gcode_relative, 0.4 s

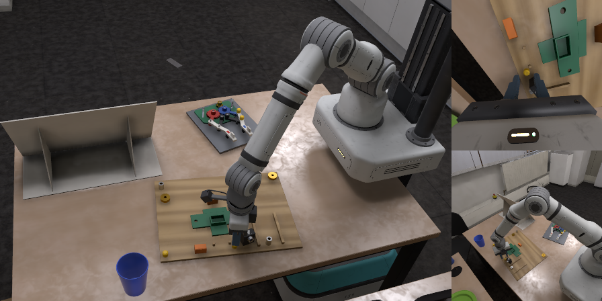R 571 286 58, 0 0 -100, -34 -94 0, 29. Base. Camera 895 994 1076, -27 -69 -67, -95 30 6

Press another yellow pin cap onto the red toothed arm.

G91 G1 X-0.7 Y-0.6 Z-26.6
